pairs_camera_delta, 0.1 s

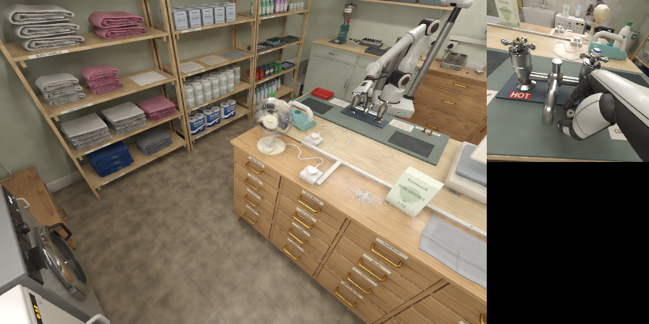R 890 -399 1634, 15 93 34, -86 29 -41, 13, tips 22 42 177, 24 90 179, 7 62 105, -14 57 93, -30 56 84. Base. Camera 1662, 2 -75 -66

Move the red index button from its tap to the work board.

position x=-2 y=-1 z=+2 grip=-1 thumb thumb_x=-1 thumb_y=+1 thumb_z=+0 index index_x=+0 index_y=+0 index_z=+0 middle middle_x=-1 middle_y=+0 middle_z=+0 ring ring_x=+0 ring_y=+0 ring_z=+0 little little_x=+1 little_y=+0 little_z=+0 | base forward=+0 left=+0 turn_left=+0.0
